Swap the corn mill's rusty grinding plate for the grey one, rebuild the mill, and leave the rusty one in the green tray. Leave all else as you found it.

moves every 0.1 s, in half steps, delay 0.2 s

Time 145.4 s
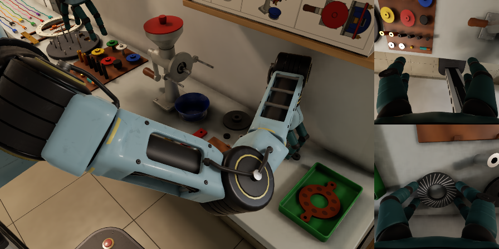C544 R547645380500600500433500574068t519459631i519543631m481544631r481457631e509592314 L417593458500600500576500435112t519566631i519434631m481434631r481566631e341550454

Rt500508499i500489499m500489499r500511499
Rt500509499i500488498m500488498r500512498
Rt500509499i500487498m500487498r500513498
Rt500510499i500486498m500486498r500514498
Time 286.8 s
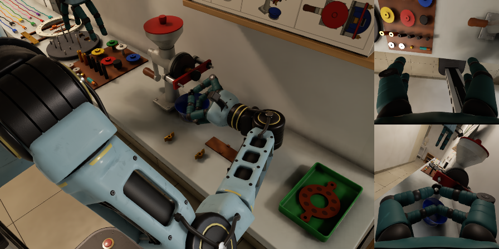C544 R493616400429504570559448562007t519488609i519512608m481506608r481494608e493604296 L417593458500600500576500435112t519566631i519434631m481434631r481566631e341549454

hold
hold
hold
hold
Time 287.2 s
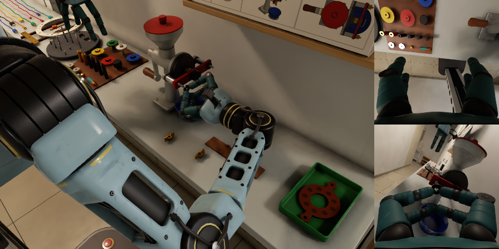C544 R491615403431500572563450560007t519488609i519512608m481506608r481494608e491606297 L417593458500600500576500435112t519566631i519434631m481434631r481566631e341549454

hold
hold
hold
hold
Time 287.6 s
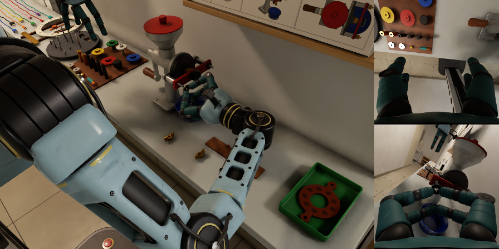C544 R491615403431500572563450560007t519488609i519512608m481506608r481494608e491606297 L417593458500600500576500435112t519566631i519434631m481434631r481566631e341549454

hold
hold
hold
hold
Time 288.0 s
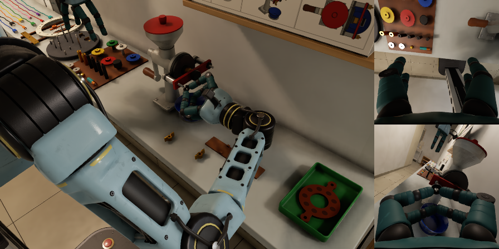C544 R491615403431500572563450560007t519488609i519512608m481506608r481494608e491606297 L417593458500600500576500435112t519566631i519434631m481434631r481566631e341549454

hold
hold
R496498501
R494498505502502499500
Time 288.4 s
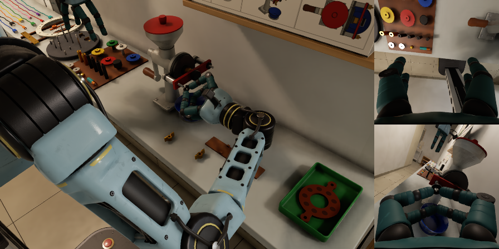C544 R491615403431500572563450560007t519488609i519512608m481506608r481494608e491606297 L417593458500600500576500435112t519566631i519434631m481434631r481566631e341549454

R492498506
R492498506
R492498506
R492498506
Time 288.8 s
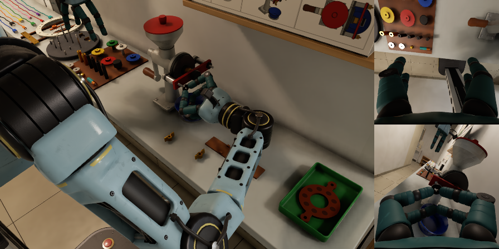C544 R491615403431500573563450559007t519488609i519512608m481506608r481494608e491606297 L417593458500600500576500435112t519566631i519434631m481434631r481566631e341549454

R490500507
R492500506
hold
R497498500
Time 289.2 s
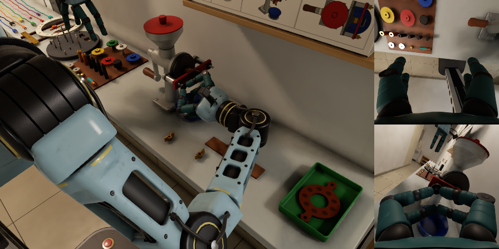C544 R489615405432500573563450559007t519488609i519512608m481506608r481494608e491606297 L417593458500600500576500435112t519566631i519434631m481434631r481566631e341549454

hold
hold
hold
hold
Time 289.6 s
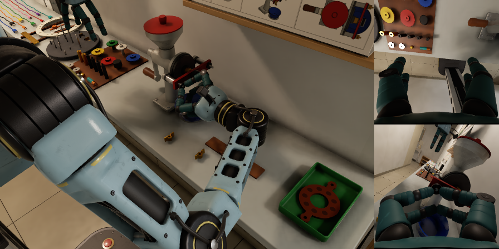C544 R488615405432500573563450559007t519488609i519512608m481506608r481494608e491607298 L417593458500600500576500435112t519566631i519434631m481434631r481566631e341549454

hold
R494500505
R488498511
R487498512
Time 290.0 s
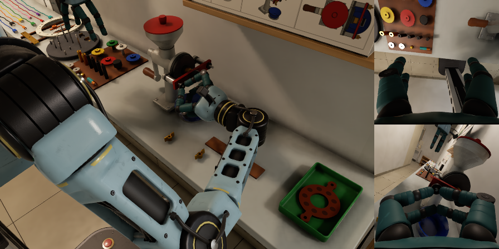C544 R488615405432500573563450559007t519488609i519512608m481506608r481494608e491607298 L417593458500600500576500435112t519566631i519434631m481434631r481566631e341549454

R488498511t500503498i500496498m500497498r500503498
R492500506t500501499i500499499m500499499r500501499
Rt500499500i500501500m500501500r500499500
Rt500496500i500503500m500503500r500497500
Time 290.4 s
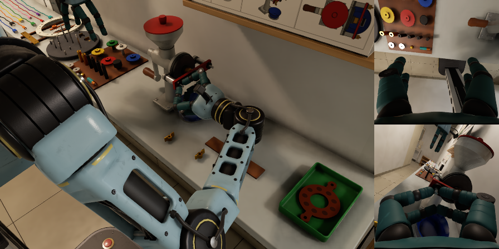C544 R487615407432500573563450559007t519488609i519512608m481506608r481494608e490607299 L417593458500600500576500435112t519566631i519434631m481434631r481566631e341549454

Ri500504500m500504500r500496500
hold
Rt500500501i500501500m500506500r500495500
Rt500501500i500499500r500495500
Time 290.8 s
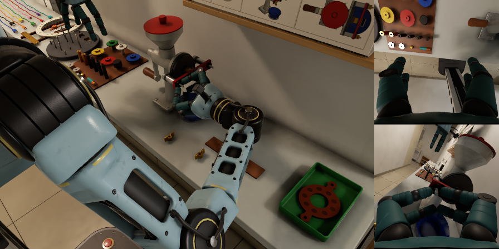C544 R486615408432500573563450559012t519485609i519514609m481508608r481491608e490607299 L417593458500600500576500435112t519566631i519434631m481434631r481566631e341549454

hold
hold
hold
Rm500501501r500500501
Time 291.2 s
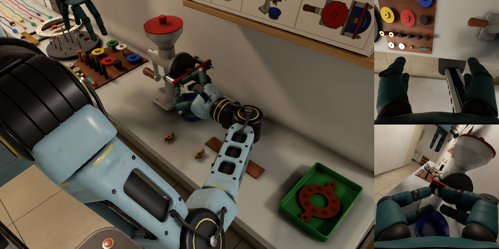C544 R486615408432500573563450559013t519485609i519515608m481514608r481486608e490607299 L417593458500600500576500435112t519566631i519434631m481434631r481566631e341549454

Ri500500501
R504498492
R513498481
R527498469
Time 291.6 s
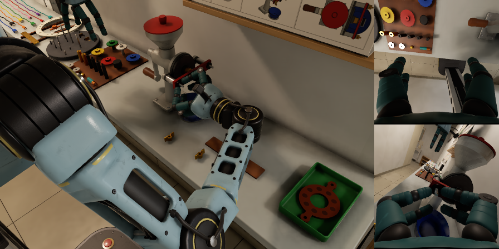C544 R486615408432500573563450559013t519486609i519514609m481514609r481485609e490607299 L417593458500600500576500435112t519566631i519434631m481434631r481566631e341549454

R535500460
R538500458
R534500461e503494488
R523498471
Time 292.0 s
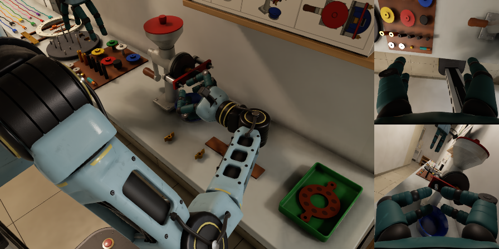C544 R489615405432500573563450559013t519486609i519514609m481515609r481485609e491606297 L417593458500600500576500435112t519566631i519434631m481434631r481566631e341549454

hold
hold
hold
hold
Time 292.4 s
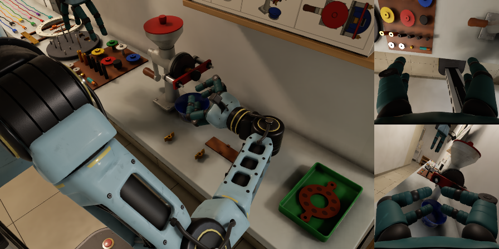C544 R495615399432500573563450559013t519486609i519514609m481515609r481486609e492605294 L417593458500600500576500435112t519566631i519434631m481434631r481566631e341549454

hold
hold
hold
Rt500497504i500503503m500502503r500497503
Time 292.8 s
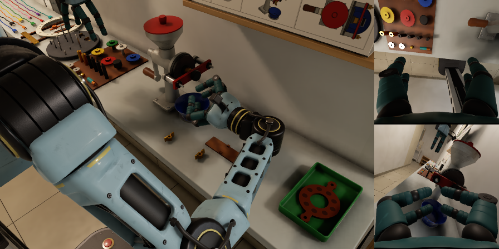C544 R495615398432500573563450559013t519486609i519514609m481515609r481486609e492605294 L417593458500600500576500435112t519566631i519434631m481434631r481566631e341549454

Rt500486515i500514514m500514514r500486514
Rt500469522i500533522m500533522r500467522
Rt500458518i500545519m500545519r500455519
Rt500465508i500540509m500540509r500460509
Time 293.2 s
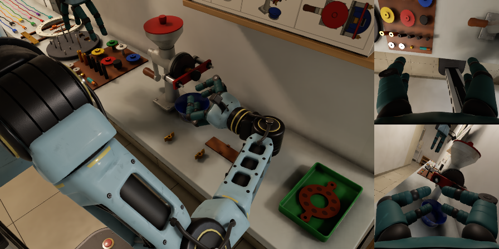C544 R495615398432500573563450559020t519481614i519518613m481518613r481482613e492605294 L417593458500600500576500435112t519566631i519434631m481434631r481566631e341549454

hold
Rt500490499
hold
Rm500501500r500499500
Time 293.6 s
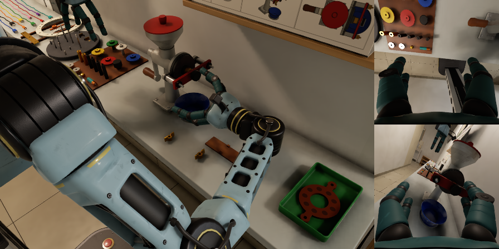C544 R495615398432500573563450559108t518439632i519562632m481563632r481437632e492605294 L417593458500600500576500435112t519566631i519434631m481434631r481566631e341549454

hold
hold
hold
hold
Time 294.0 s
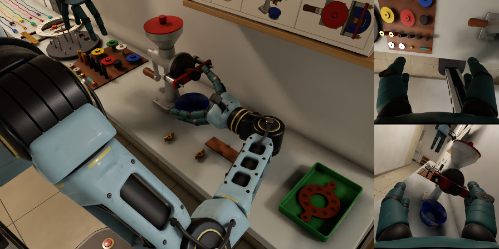C544 R495615398432500573563450559112t518434631i519566631m481566631r481434631e492605294 L417593458500600500576500435112t519566631i519434631m481434631r481566631e341549454

hold
hold
hold
R502504489496490484500t500506500i500494500m500494500r500506500
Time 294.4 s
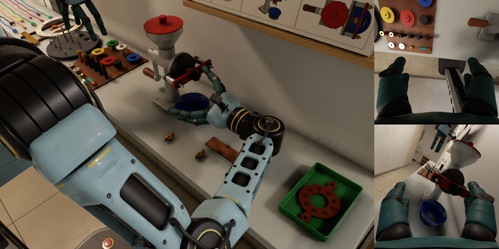C544 R495615398432500573563450559112t518434631i519566631m481566631r481434631e492605294 L417593458500600500576500435112t519566631i519434631m481434631r481566631e341549454

R505508479490482465500t500512500i500488500m500488500r500512500
R508514470485474452500i500488500
R508518467484472447500t500510499i500489499m500489499r500511499
R507518465484472447500t500511500i500489500m500489500r500510500
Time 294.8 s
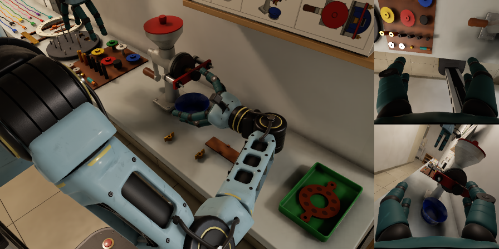C544 R495616397429508570556446563105t518440632i519561631m481561632r481439632e494603294 L417593458500600500576500435112t519566631i519434631m481434631r481566631e341549454

R505520466483472446500t500511500i500488500m500489500r500511500
R503520466483472446500t500512500i500488500m500488500r500512500
R501520470483472446500t500511500i500488500m500489500r500511500
R499522471483472446500t500511500i500488500m500489500r500511500
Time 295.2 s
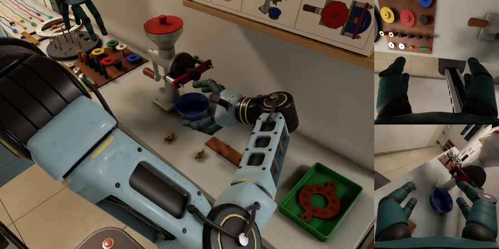C544 R497620391425537555525439575078t518454631i519548631m481548631r481452631e502595293 L417593458500600500576500435112t519566631i519434631m481434631r481566631e341549454

R497522472483472446500t500512500i500488500m500488500r500511500
R496522474484472447500t500512500i500488500m500488500r500512500e516482508
R494522475484472447500t500512500i500488500m500488500r500512500
R492522476484472447500t500512500i500488500m500487500r500513500
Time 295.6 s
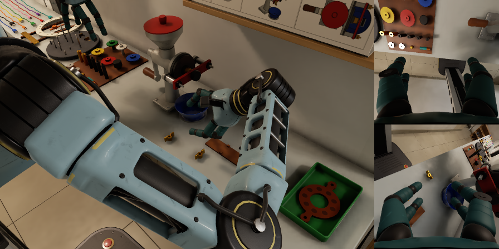C544 R497625386433563540496443582054t518465631i519536631m481537631r481463631e507589293 L417593458500600500576500435112t519566631i519434631m481434631r481566631e341549454

R491524477483474446500t500506500i500493500m500488500r500512500
R491524477483474446500t500505500i500494500m500494500r500506500
R491526477483472446500t500502499i500498499m500498499r500502499
R492528476481472447500t500506498i500492498m500494498r500506498
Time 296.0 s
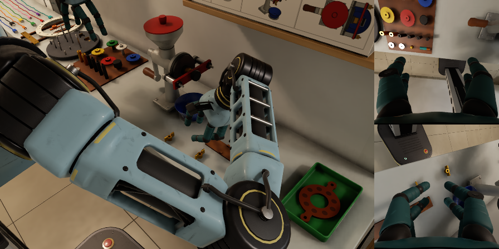C544 R496630381455587521462460583024t518481631i519521631m481521632r481478632e509587294 L417593458500600500576500435112t519566631i519434631m481434631r481566631e341549454

R492530476483474448500t500501500i500498500m500498500r500502500
R494530482487478455500
R495530486489482464500i500501501
R496520491494488477500
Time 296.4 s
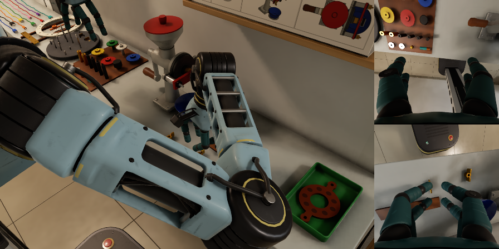C544 R496636377484598506439485578014t518485630i519516630m481516630r481484630e510587297 L417593458500600500576500435112t519566631i519434631m481434631r481566631e341549454

hold
hold
hold
hold
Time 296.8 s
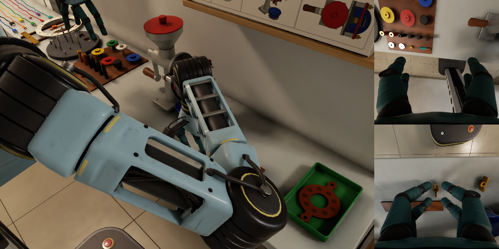C544 R496640375500600501431500573017t518484631i519517631m481517631r481483631e510588299 L417593458500600500576500435112t519566631i519434631m481434631r481566631e341549454

hold
hold
R500502497
hold
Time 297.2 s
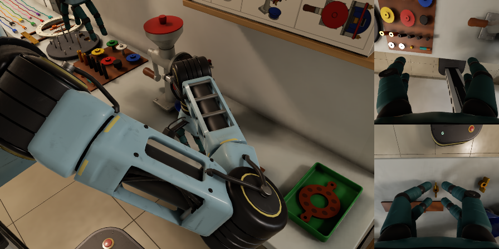C544 R496640375500600501431500573017t518484631i519517631m481517631r481483631e510588299 L417593458500600500576500435112t519566631i519434631m481434631r481566631e341549454

hold
hold
hold
hold
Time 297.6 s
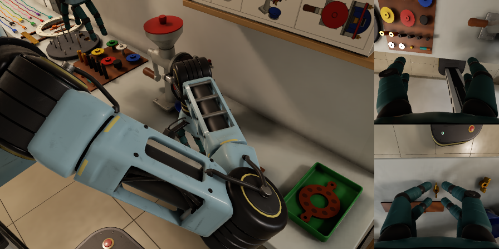C544 R496640375500600501431500573017t518484631i519517631m481517631r481483631e510588299 L417593458500600500576500435112t519566631i519434631m481434631r481566631e341549454

hold
hold
hold
hold
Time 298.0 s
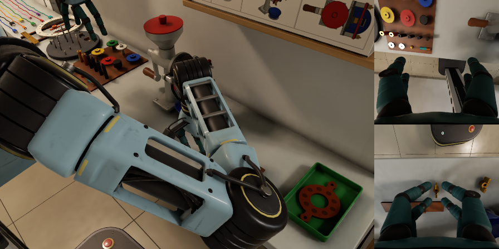C544 R496640375500600501431500573017t518484631i519517631m481517631r481483631e510588299 L417593458500600500576500435112t519566631i519434631m481434631r481566631e341549454

hold
R499508498500498500500
R499518498498496501500
R499524498
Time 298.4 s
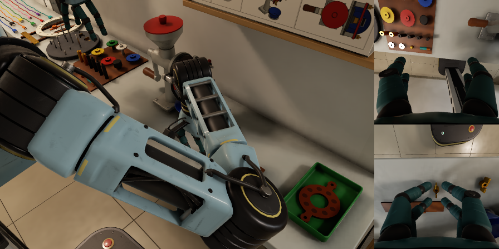C544 R496640375500600501431500573017t518484631i519517631m481517631r481483631e510588299 L417593458500600500576500435112t519566631i519434631m481434631r481566631e341549454

R499522498500496500500
R499514498
R499506498
hold
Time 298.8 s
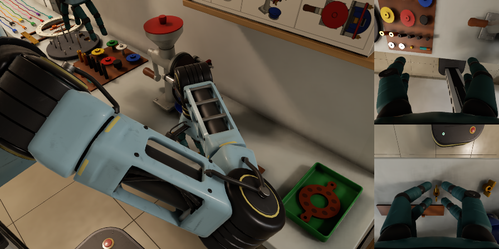C544 R496644375500600500430500571017t518484631i519517631m481517631r481483631e509589299 L417593458500600500576500435112t519566631i519434631m481434631r481566631e341549454

Rt500505500i500495500m500494500r500506500
hold
Rt500505500i500495500m500494500r500506500
Rt500505500i500495500m500494500r500506500
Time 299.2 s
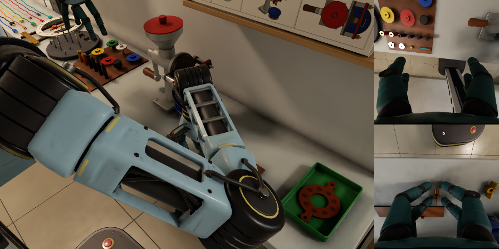C544 R496644375500600500429500571016t518484631i519516631m481516631r481484631e509589299 L417593458500600500576500435112t519566631i519434631m481434631r481566631e341549454

Rt500505500i500495500m500494500r500506500
Rt500505500i500495500m500494500r500506500
Rt500505500i500495500m500499500r500501500
Rt500502499i500496499m500495498r500505498
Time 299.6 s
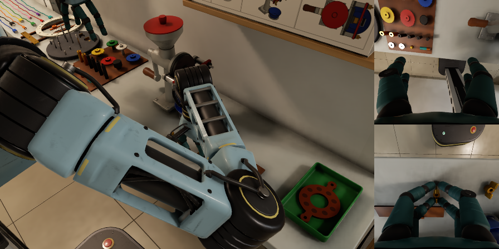C544 R496644375500600500429500571003t518491631i519510631m481509632r481491632e509589299 L417593458500600500576500435112t519566631i519434631m481434631r481566631e341549454

Rt500506497i500490495m500488494r500512494
Rt500507495i500488493m500485492r500515492
R499500498t500507496i500489494
Rm500487493r500513493
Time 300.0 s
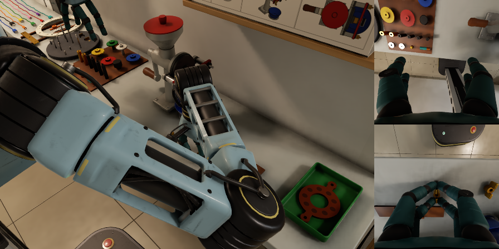C544 R496644375500600500429500571000t519494631i519507631m481508632r481492632e509589299 L417593458500600500576500435112t519566631i519434631m481434631r481566631e341549454

Rm500487494r500513494
hold
hold
hold
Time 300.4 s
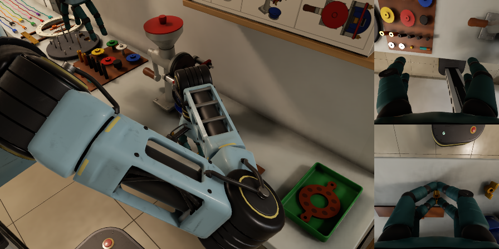C544 R496645375500600500429500571000t519495630i519505630m481507631r481492631e509589299 L417593458500600500576500435112t519566631i519434631m481434631r481566631e341549454

hold
hold
hold
hold
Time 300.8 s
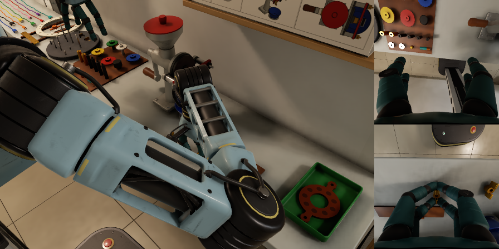C544 R496645375500600500429500571000t519495630i519505630m481507631r481492631e509589299 L417593458500600500576500435112t519566631i519434631m481434631r481566631e341549454

hold
R499492498
R499484498
R500474500506500505500
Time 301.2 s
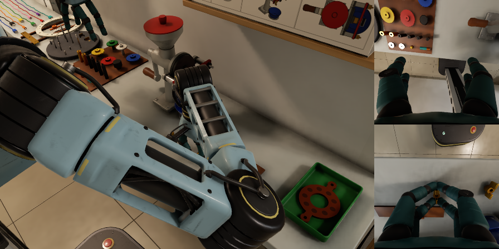C544 R496645375500600500429500571000t519495630i519505630m481507631r481492631e509589299 L417593458500600500576500435112t519566631i519434631m481434631r481566631e341549454

R502468503512500513500
R503464508521500522500
R501462512527500527500
R502464513532500531500i500490495m500486493r500514493
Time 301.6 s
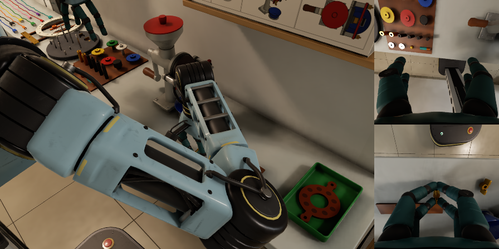C544 R496641375497600503429496571000t519495630i519505630m481507631r481492631e510588297 L417593458500600500576500435112t519566631i519434631m481434631r481566631e341549454

R502466513535500531500t500507497i500488494m500484492r500516492
R502468516535500531500t500508496i500487493m500483491r500518491
R500470517533502533500t500509496i500486493m500482491
R501470519533502533500
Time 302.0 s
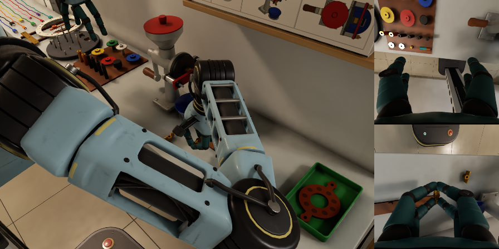C544 R496635377482597518432475568000t519495630i519505630m481507631r481492631e510583290 L417593458500600500576500435112t519566631i519434631m481434631r481566631e341549454

R503472518533502533500
R500472517535500531500
R500472517535500531500
R500470517533500533500i500485492
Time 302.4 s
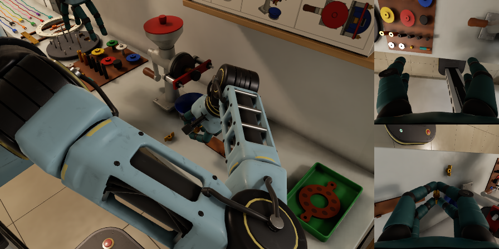C544 R496629382462584539441445560000t519495630i519505630m481507631r481492631e509579284 L417593458500600500576500435112t519566631i519434631m481434631r481566631e341549454

R501472519533502533500
R501472519533502533500t499507497i500488494m500484492r500517492
R498474518533502533500t499509496i500486493m500482491r500518491
R498472518533500533500t499509495i500485492
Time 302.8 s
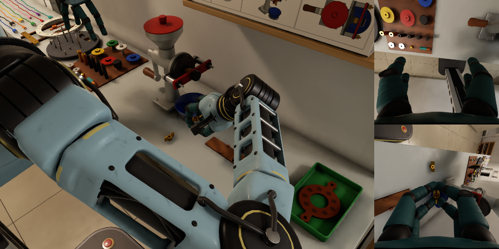C544 R496623385447565554454424546000t519495630i519505630m481507631r481492631e507580281 L417593458500600500576500435112t519566631i519434631m481434631r481566631e341549454

R498472518535500531500
R498472518535502531500t500507496i500489494m500485492r500516492
R497476520533502533500t500508496i500487493m500483491r500517491
R494476522533502533500t500509495i500486492m500482490r500518490
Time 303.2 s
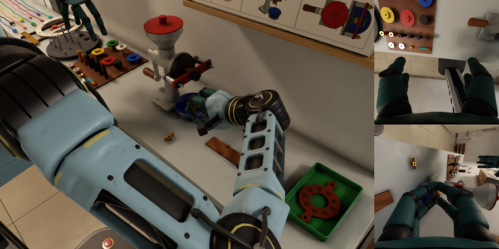C544 R495618389436541565471409529000t519495630i519505630m481507631r481492631e504586282 L417593458500600500576500435112t519566631i519434631m481434631r481566631e341549454

R492478523532500531500e466558535
R486482525529500526500
R483488524521500519500m500482491r500518491
R486492518513502511500
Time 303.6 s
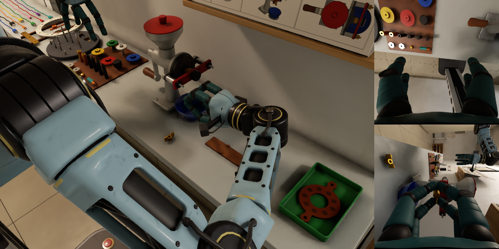C544 R495613393431514571491401510000t519495630i519505630m481507631r481492631e498595286 L417593458500600500576500435112t519566631i519434631m481434631r481566631e341549454

hold
hold
hold
hold
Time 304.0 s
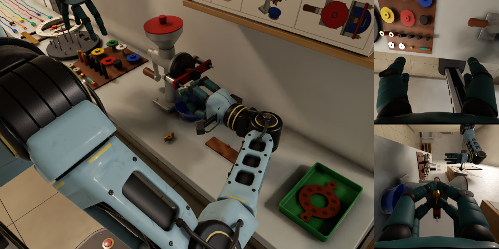C544 R493611397431501572499400500000t519495630i519505630m481507631r481492631e495601290 L417593458500600500576500435112t519566631i519434631m481434631r481566631e341549454

R499500498
hold
hold
hold
